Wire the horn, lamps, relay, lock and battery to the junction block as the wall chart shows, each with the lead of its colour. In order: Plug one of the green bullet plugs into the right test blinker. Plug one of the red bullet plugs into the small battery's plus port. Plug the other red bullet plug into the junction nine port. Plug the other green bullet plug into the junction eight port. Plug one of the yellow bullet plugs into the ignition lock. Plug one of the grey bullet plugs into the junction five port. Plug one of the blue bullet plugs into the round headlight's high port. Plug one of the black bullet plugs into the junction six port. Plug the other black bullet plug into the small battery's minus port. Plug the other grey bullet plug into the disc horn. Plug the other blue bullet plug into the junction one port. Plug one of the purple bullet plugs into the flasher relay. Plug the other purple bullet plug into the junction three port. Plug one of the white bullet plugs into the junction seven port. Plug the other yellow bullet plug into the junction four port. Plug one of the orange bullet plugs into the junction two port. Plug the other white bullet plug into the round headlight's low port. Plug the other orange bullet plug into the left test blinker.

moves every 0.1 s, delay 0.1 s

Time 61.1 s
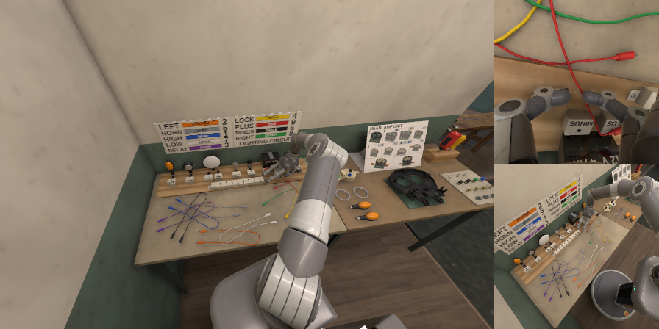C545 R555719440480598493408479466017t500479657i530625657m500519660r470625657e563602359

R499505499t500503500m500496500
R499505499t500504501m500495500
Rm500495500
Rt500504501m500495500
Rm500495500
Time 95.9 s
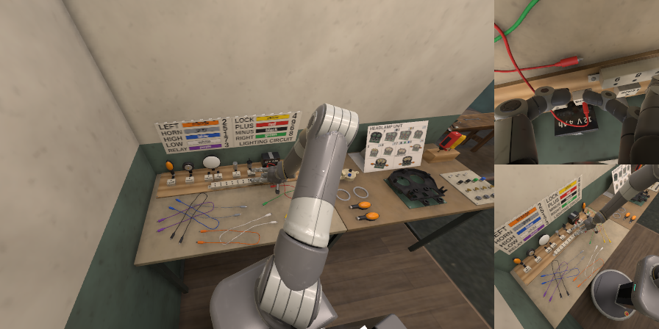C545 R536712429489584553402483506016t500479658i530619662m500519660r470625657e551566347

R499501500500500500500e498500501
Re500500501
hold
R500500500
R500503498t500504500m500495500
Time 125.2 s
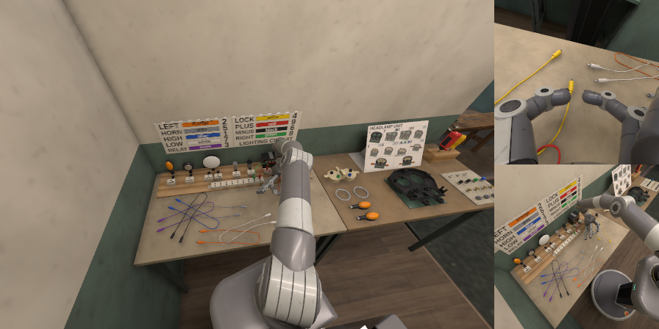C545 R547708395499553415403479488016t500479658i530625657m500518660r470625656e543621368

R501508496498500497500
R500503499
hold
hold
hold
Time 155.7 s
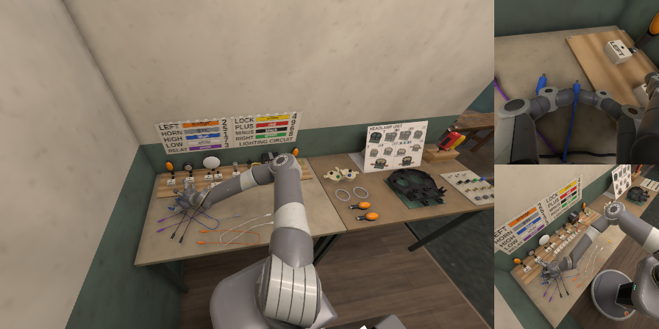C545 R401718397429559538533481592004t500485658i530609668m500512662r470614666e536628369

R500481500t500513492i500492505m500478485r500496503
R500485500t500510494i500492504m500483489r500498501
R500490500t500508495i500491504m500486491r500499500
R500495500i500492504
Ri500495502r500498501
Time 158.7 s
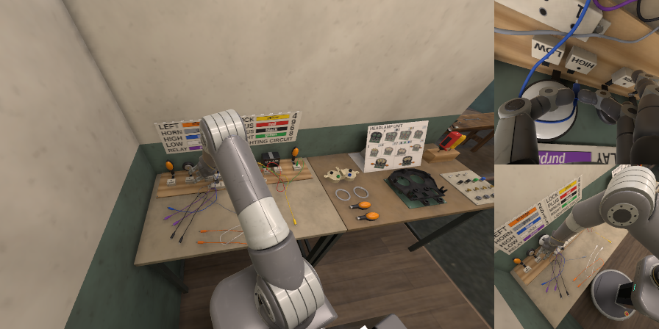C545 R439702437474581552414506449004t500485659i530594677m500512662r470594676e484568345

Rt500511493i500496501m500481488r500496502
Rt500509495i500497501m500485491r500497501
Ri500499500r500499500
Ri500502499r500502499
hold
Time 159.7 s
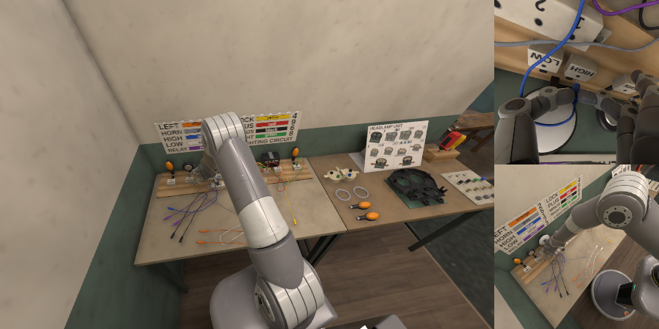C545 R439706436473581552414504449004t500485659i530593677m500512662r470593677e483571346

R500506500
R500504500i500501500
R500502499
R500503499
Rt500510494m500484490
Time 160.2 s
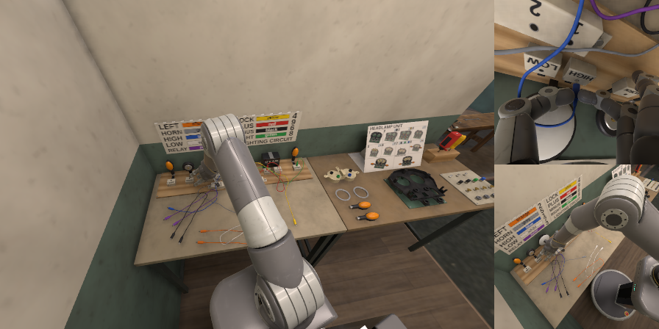C545 R439708437473581552414504449004t500485659i530594676m500512662r470594677e483573348

R501504500t500511493m500481488
R501505500t500513492m500479486
R501506500t500514491m500477485
R501508499t500516490m500475483
R501509499t500517489m500473481
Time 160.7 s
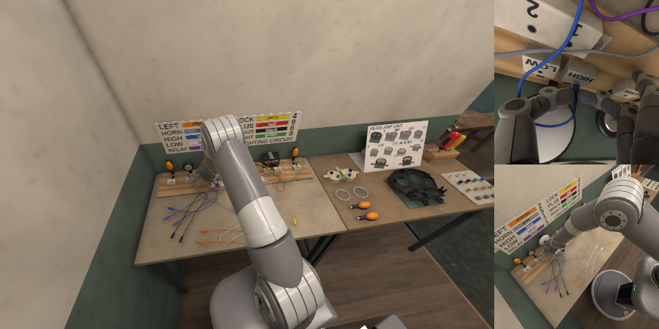C545 R439709437472581552414504449004t500485659i530594676m500512662r470594677e482574348

R502510499499500500500
R502509500
R501509499
R501508499
hold
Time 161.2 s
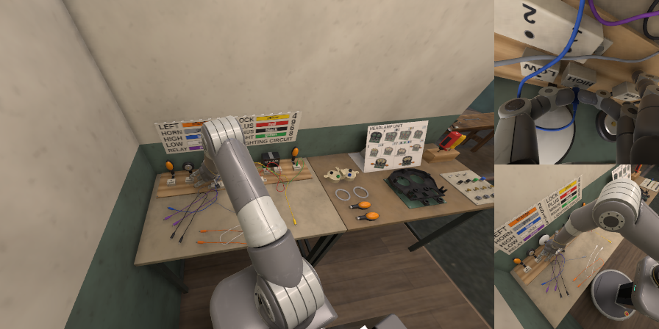C545 R439711437472581552414504449004t500485659i530594676m500512662r470594677e482575349

R501503500
R501499499
R501498500
Rt500516490m500475483
Rt500514491i500499500m500477485r500499500
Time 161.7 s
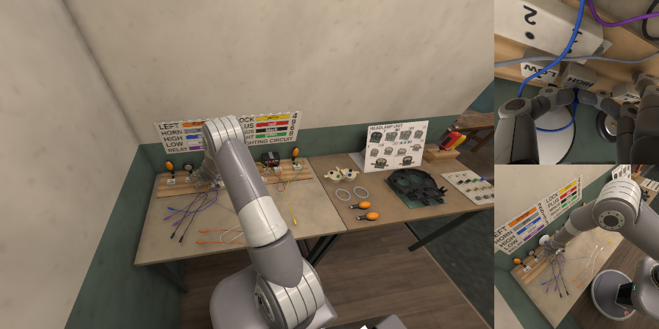C545 R439711437472581552414504449004t500485659i530595676m500512662r470594677e483575349

Rt500515490m500476484
Rt500517489m500473482
Rt500515490i500504498m500477484r500505498
Rt500506495i500514493m500489492r500515492
Rt500497497i500523487m500503497r500522487
Rt500495498i500521487m500507498r500519488
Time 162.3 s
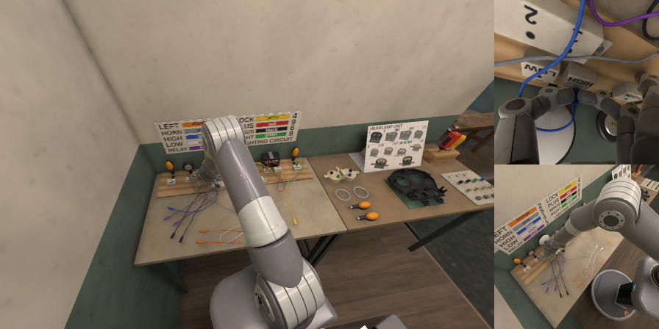C545 R439711437472581552414504449004t500484659i530601673m500512661r470602673e483575349

Rt500494499i500516489m500508499r500515489
Ri500511491r500510492
Rt500498500m500502500r500507494
R500500499r500504497
R500498499496500498500
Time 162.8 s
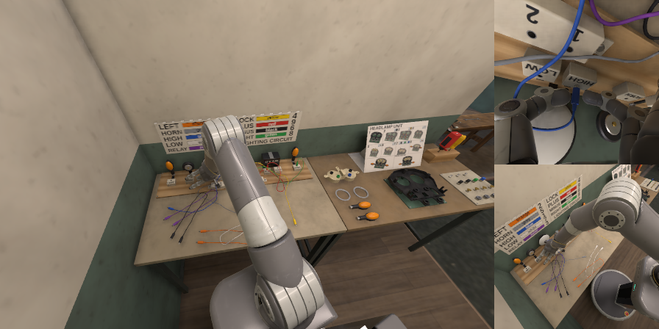C545 R439711437472581552414504449017t500479658i530623658m500519660r470622658e483574349

R499496501491500495500r500502499
R499494502487500493500
R500494501485500493500e512506509
R500494502485501493500e506510508
R499494501486501493500
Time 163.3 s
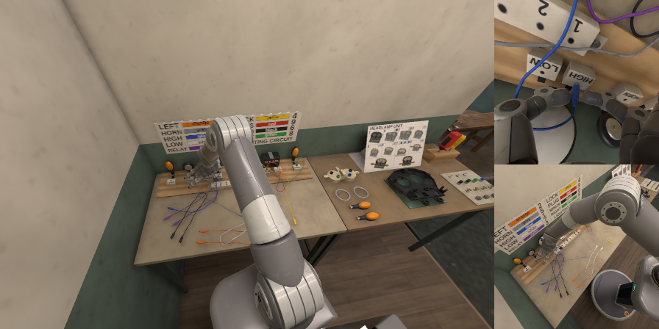C545 R439708436482592534414502448017t500479657i530624657m500519660r470625657e488575351

R499494501486500493500
R499494501485500493500
R499496501489500495500
R499499501495500497500
R500500500
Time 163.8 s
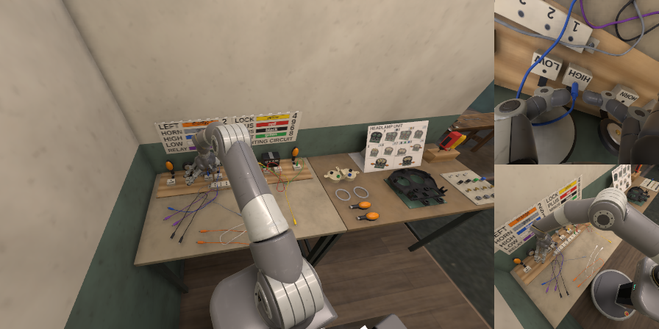C545 R439706436493599512414500448017t500479657i530624657m500519660r470625657e487584356

hold
hold
R500500501
Rt500501500
R500500501t500505500m500496500
hold
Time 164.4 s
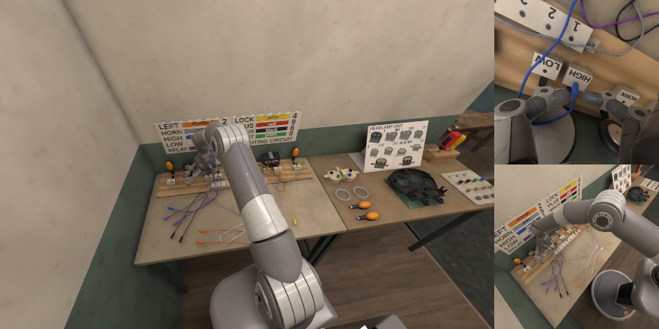C545 R439706437493599512414500448016t500479657i530624657m500519660r470625657e486585356

Rm500496500
Rt500504500m500496500
Rm500496500
Rt500503500m500496500
Rt500504500m500496500
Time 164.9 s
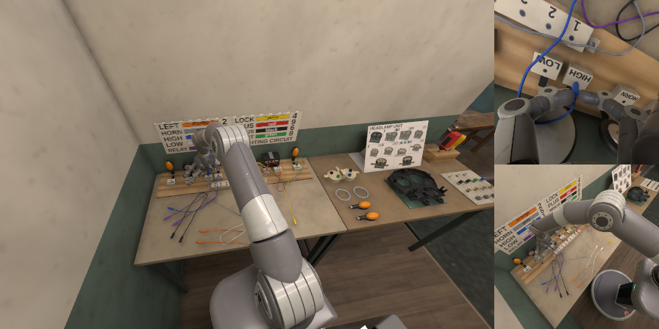C545 R439706437493599512414500448005t500485658i530624657m500513660r470625657e486586356

Rt500504500m500496500
Rt500504500m500496500
R500500500t500503498i500499501m500495497r500499501
Rt500509494i500496504m500485491r500495504
Rt500514490i500493506m500477484r500493506
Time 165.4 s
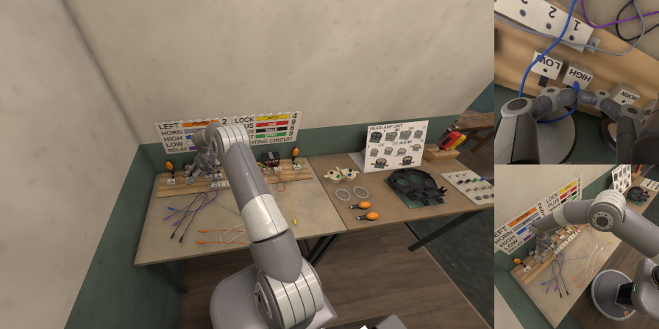C545 R439706437493599512414500448000t500487659i530624657m500510661r470625657e486585356

R500501500t500516489i500492506m500475482r500493506
R500503499i500492506r500492506
R500505498i500492506r500492506
R501507497i500492505r500492506
R501509498i500492505r500492505
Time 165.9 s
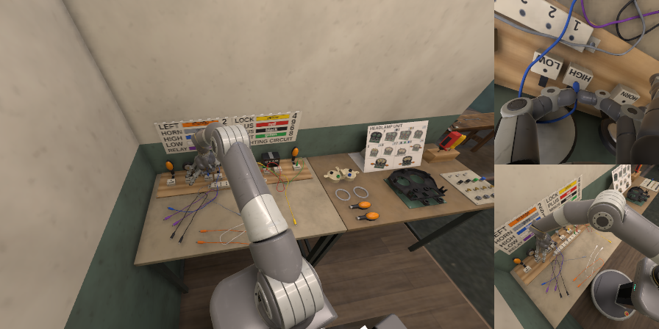C545 R439706437493599512414501448000t500488658i530614665m500511660r470614666e486585356

R501511498i500492505r500492505
R501513497i500492505m500474483r500494504
R501514497i500492505r500493504
R501512498i500491504r500495503
R501514498i500493503r500498501
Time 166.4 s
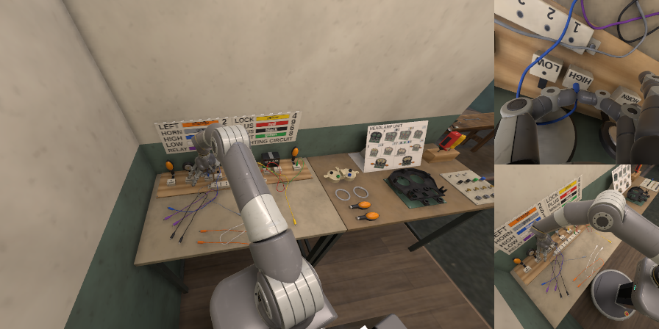C545 R439707437493599513414501448000t500488658i530602673m500511660r470604673e486586357

R500515498r500498501
hold
R500511498
R499506499
R499504500
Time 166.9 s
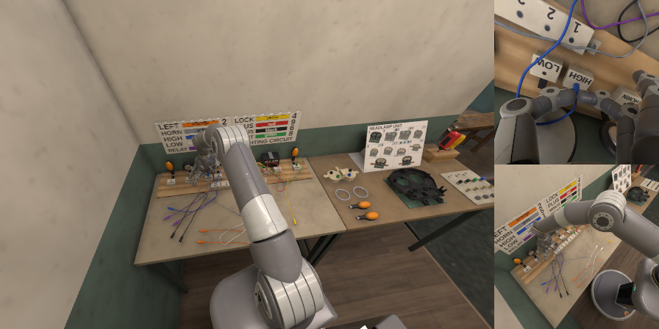C545 R439708437493599513414501448000t500487658i530595676m500511660r470600675e486586357

R499504500499500500500
hold
hold
R500501501500500500500
hold
hold
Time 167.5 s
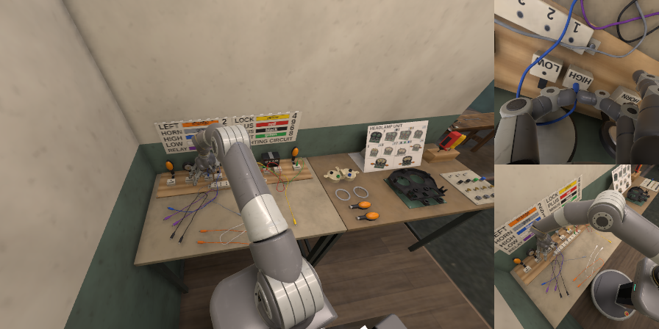C545 R439707437493599512414500449000t500487658i530595676m500510660r470600675e487586357

R500501500
R500500500
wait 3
Rt500517489m500475482r500499500
Rt500514491i500504498m500479486r500503498
Rt500504496i500516491m500492493r500514492
Rt500494500i500520489m500505499r500522486
Rt500492500i500522486m500509499r500520486
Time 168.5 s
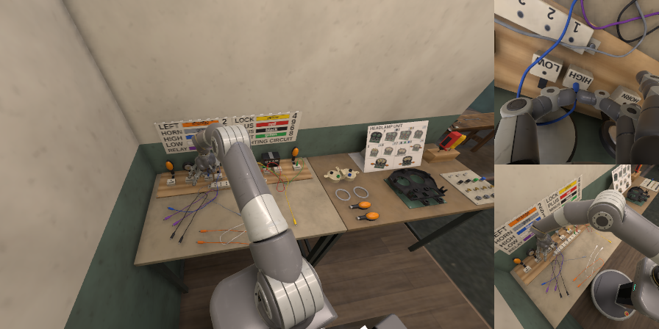C545 R439707437493599512414500448000t500487658i530604671m500510660r470608670e487586356

Rt500491500i500517488m500511500
Rt500495500m500507501
Rm500502501r500504497
hold
R501500498
R503498494
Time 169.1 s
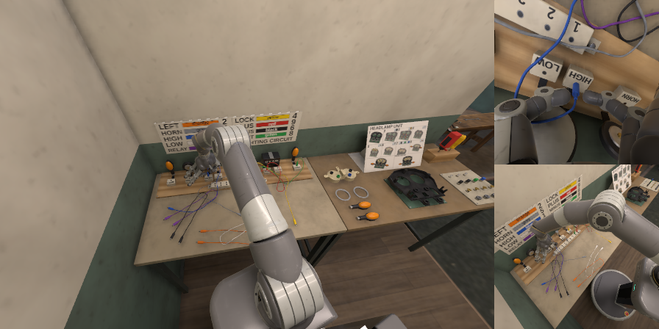C545 R439707437493599512414500448017t500479658i530624657m500519660r470624657e487586356

R504492486497501500500
R505484478495503501500
R500484467490506503500
R492490456483509504500
R484498452479511504500
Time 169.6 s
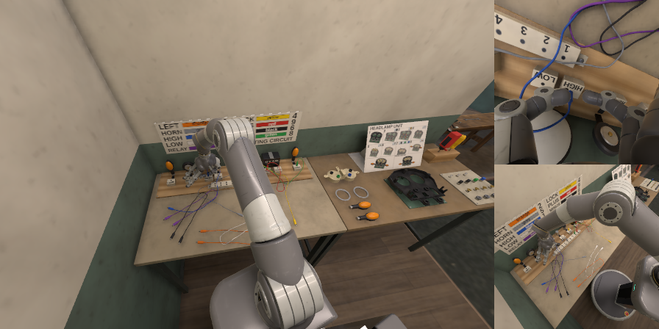C545 R440702426491599505412494453017t500479658i530625657m500519660r470624658e490578354

R480504452477511504500
R479507451476511503500
R479507452476511502500
R479508452476511501500
R479508452476511501500
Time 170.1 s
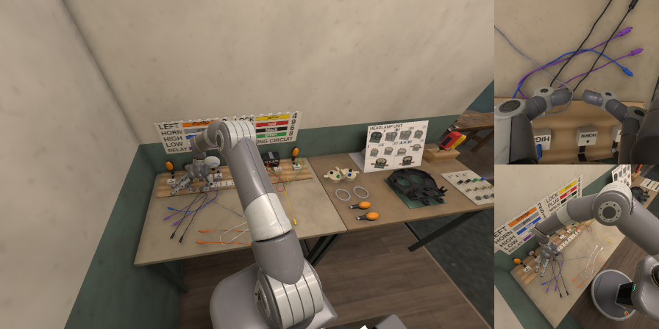C545 R430703399482593468406475479017t500479658i530625657m500519660r470624658e490582356

R479508452475511500500
R479508452475510499500
R479509453476508498500
R479509452476507497500
R482510457478507497500
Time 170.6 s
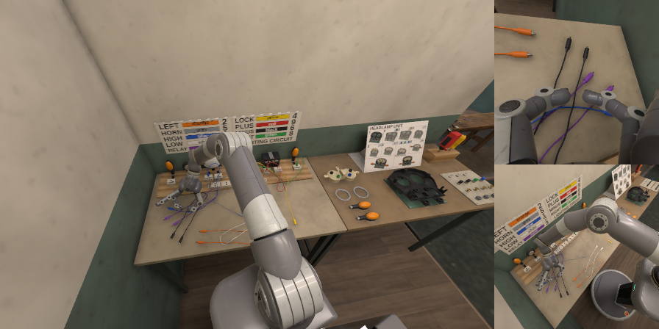C545 R418707371474571434404474510017t500479658i530625657m500519660r470624658e487595360

R485511464482505498500
R489511474488503499500
R494510484493502499500
R498506493496501499500
R500502498498501500500
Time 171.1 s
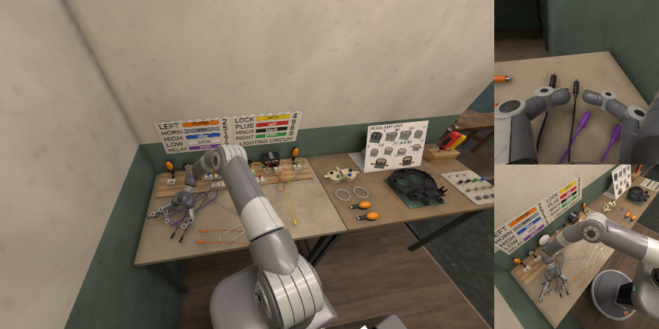C545 R411712353471551419404483524017t500479658i530625657m500519660r470624658e484609362

hold
hold
R497504496
R494509491
R493512489
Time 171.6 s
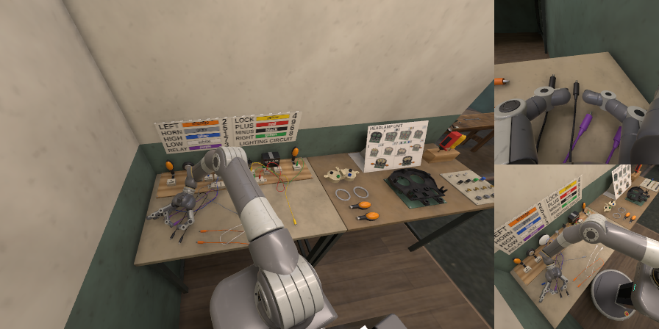C545 R410714352470549418405484525017t500479658i530625657m500519660r470624658e483610362

R494513490501501501500
R496512493
R498509497
R500506499
R500505500t500505500m500495500
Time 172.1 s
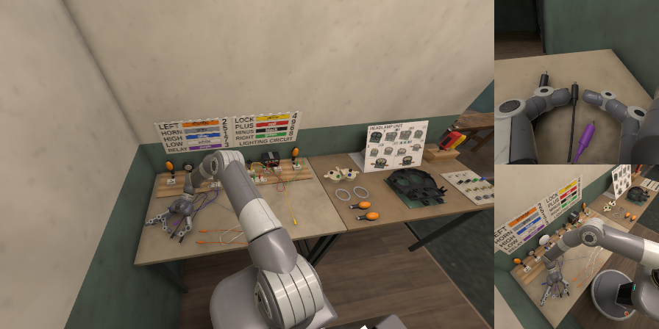C545 R407720348469549419405483526017t500479658i530625657m500519660r470624658e482614362

Rt500506500
R500504500m500495500
Rt500505500m500495500
Rt500504500m500495500
Rt500504500m500495500
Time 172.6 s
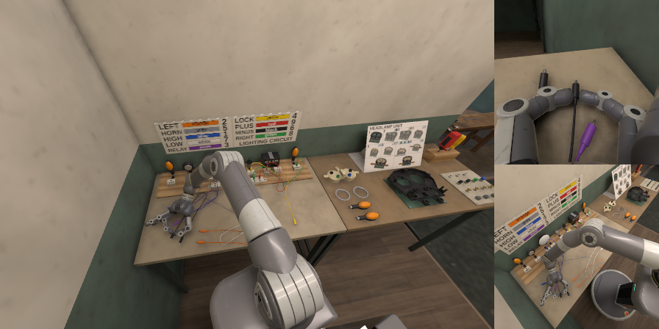C545 R407720348469550419405484526007t500483658i530625657m500513660r470624658e481614362

Rt500500499m500498499
Rt500507496i500498502m500489494r500499501
Rt500513492i500494505m500480487r500495504
Rt500517490i500492506m500474482r500492507
Ri500492506r500491507
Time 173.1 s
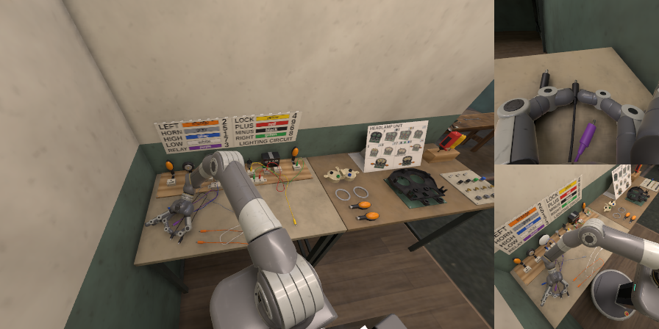C545 R407720348469550419405484526004t500484658i530623659m500511661r470623659e481614362

R500500499t500517489i500492506
R500497499i500492505r500492506
R500491499t500518489i500492505r500492506
R501484500i500492505r500492505
R501480500t500516490i500492505m500476484r500492505
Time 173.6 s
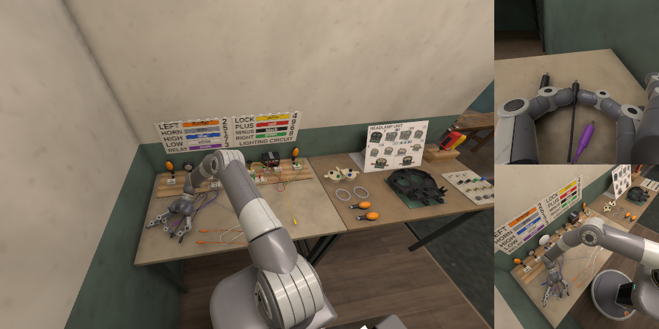C545 R407718348469550419405483526004t500484659i530609668m500511661r470613667e482612361

R500481500t500513492i500492505m500480488r500492505e500483497
R500485500t500509494i500492504m500486491r500492505
R500490500i500492504m500486492r500492504
R500495500i500494503r500496502
Ri500496502r500498501
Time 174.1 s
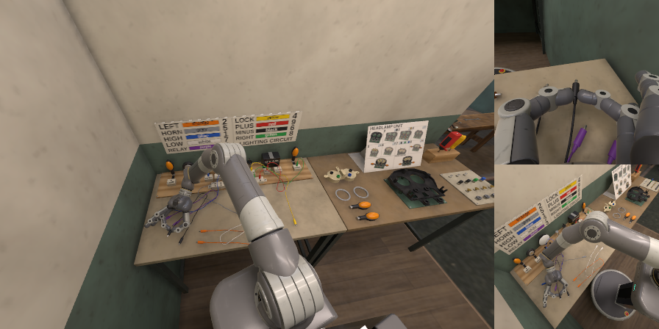C545 R407710348469550419405483526004t500484659i530598675m500511661r470601674e483605361

Rr500498501
hold
R501499500
R505494501503498500500
R511488503507495500500
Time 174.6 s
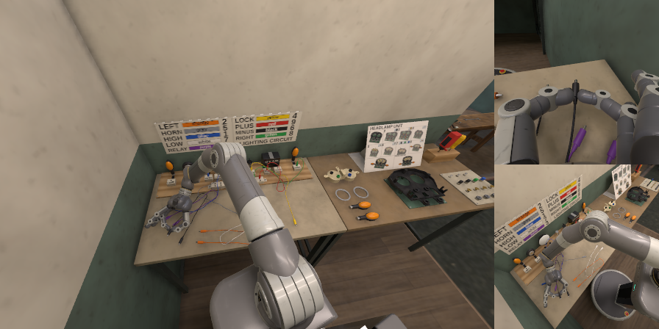C545 R408709348469550419405483525004t500484659i530594677m500511662r470597676e483604361

R524482506513491501500t500510494m500485490r500499500
R536478510518487502500t500509494m500486491
R544478515521485503500t500510494m500485490r500499500
R547481519522485504500t500511493m500482488r500499500
R547485522521485505500t500513492m500480487
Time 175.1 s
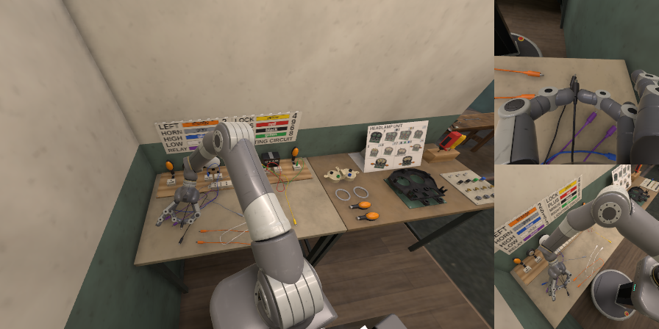C545 R425699354482572433403474499004t500484659i530594677m500511661r470596676e489582355

R547487526521485506500t500514491m500478485
R546491530521486507500t500516490m500475483
R545493533520486507500t500517489m500473481
R543496535519487507500
R541498538519487507500e526482488
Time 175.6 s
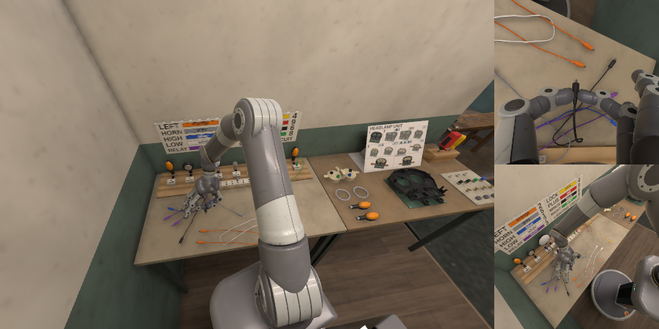C545 R451694371485591462413469462004t500484659i530594677m500511661r470595676e505560346

R540499540519487507500e526487491
R539499541518488507500
R537501543518488507500
R535502544518488507500
R533503545517489508500
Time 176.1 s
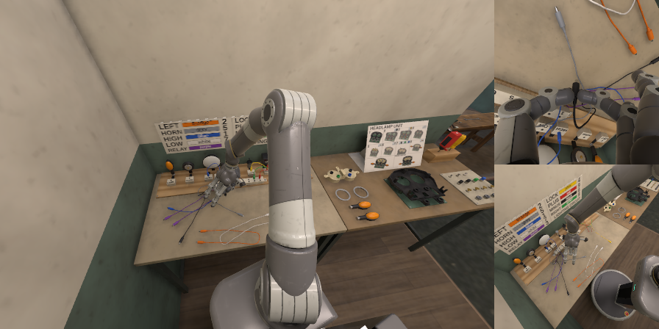C545 R472694394477597491430477432004t500484659i530594677m500511661r470595676e521554343

R532504546517488508500
R531505547518488508500
R529507545517488509500
R525510540515489509500
R520512533513491508500e553539507
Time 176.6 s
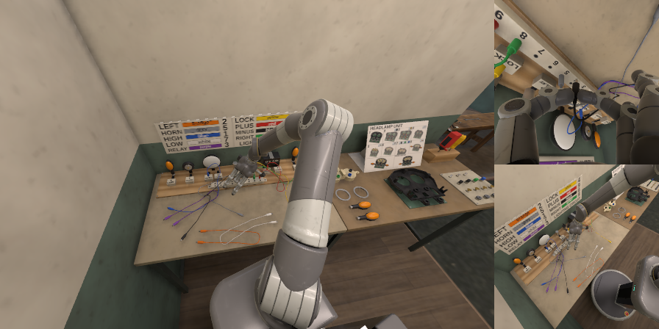C545 R489697420462591514451493413004t500484659i530594677m500511661r470595676e546563347

R512511521509494506500e542534504
R506510511505497504500e527525502
R501506504502499502500
hold
Rt500514491i500499500m500478485r500498501
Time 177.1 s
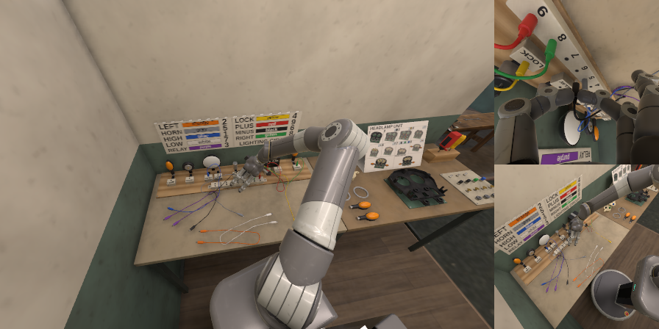C545 R494702429453586520459500409004t500484659i530594677m500511661r470595676e564579349

Rt500511493i500496501m500483489r500495502
Rt500509494i500497501m500486491r500497501
Ri500499500r500499500
Ri500502499r500502499
R500503499501500500500
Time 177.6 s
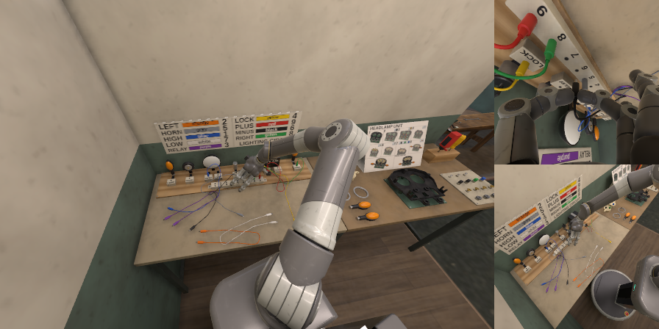C545 R494702429453586520459500409004t500484659i530591677m500511661r470592677e564579349

R500509498504500500500
R500511498504500501500e508509500
R500509499e508511501
R500507500e505508502
R499506500e501505502
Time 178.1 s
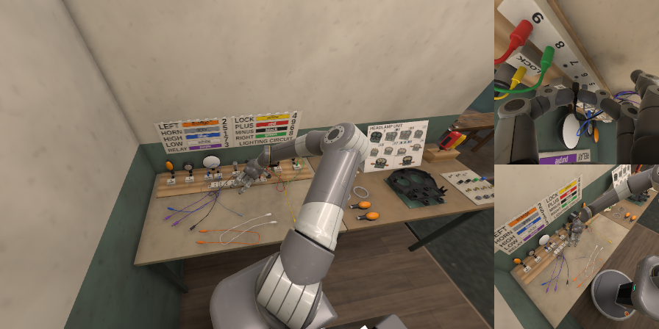C545 R494706428453585524459503409004t500484659i530593676m500511661r470593677e567582349

R500505500e499503502
R500503500e500502501
R500502500i500502500m500484490r500501500e501502501
R500503500t500511493m500482488e500502501
R500504500t500513493m500480487r500501500e500502501
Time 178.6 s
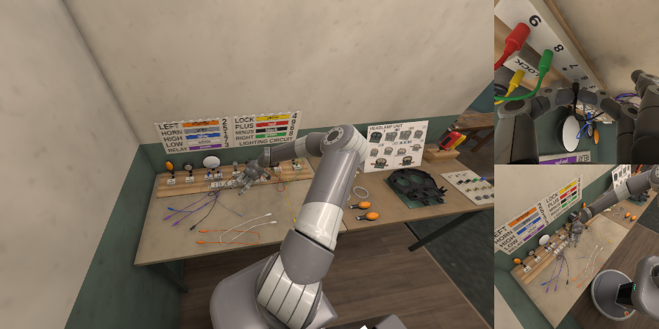C545 R494708428453585524459503409004t500484659i530595676m500511661r470594676e567583350

R500505500t500514491m500477485e500503501
R500506500t500516490m500475483e500504502
R500507499t500517489m500473481e499504502
R500508499e499505503
R500510499e500506503
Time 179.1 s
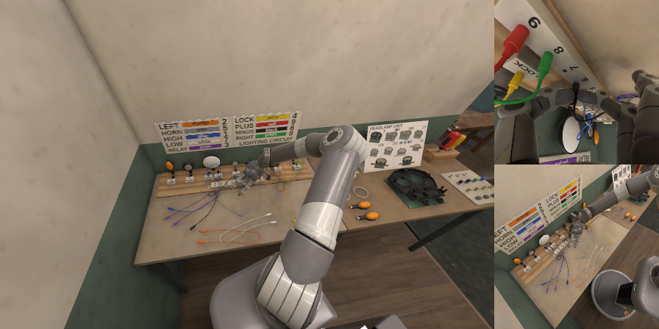C545 R494708429452585524459503409004t500484659i530595676m500511661r470595676e567584351

R500510500i500499500e500506503
R500509500e499505503
R500507499e499503502
Re498502502
R500504499
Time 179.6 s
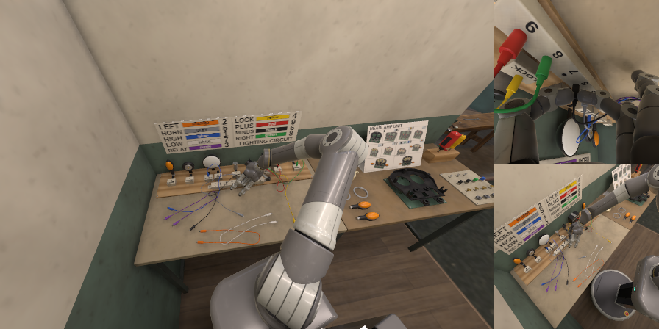C545 R494710429452584525459503409004t500484659i530594677m500511661r470595676e567585351

R500500500
R500498500
hold
Rt500516489m500476483r500499500
Rt500518488m500474481
hold
Rt500509495m500486492r500501500
Rt500499500m500499500
Rt500498500m500501500
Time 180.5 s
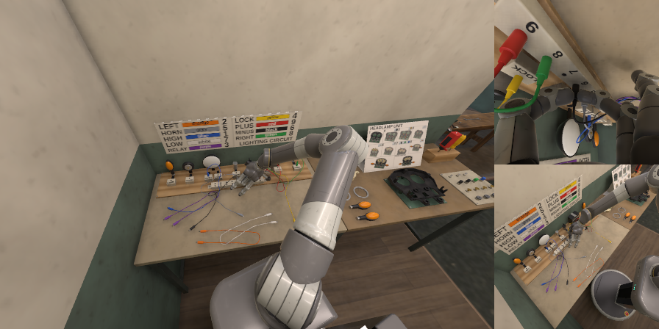C545 R494710428453585524459503409004t500484660i530594676m500511661r470594676e567585351

Rt500497500m500503500
Rt500495500m500504500
Rt500494499i500509496m500508499r500508496
Rt500497499i500517491m500506499r500517491
Rt500499499i500517491r500523486
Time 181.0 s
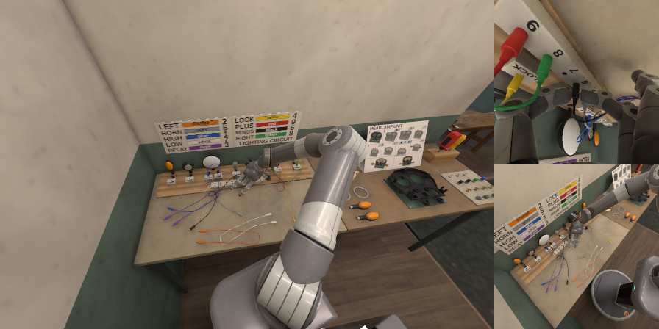C545 R494710428453585524459503409012t500480659i530596676m500515661r470596676e567585351

Ri500516489r500519487
Rt500501499i500514489r500512491
R501499499i500512491r500508493
R504496497e506499496
R508487499i500504497r500503497e511497492
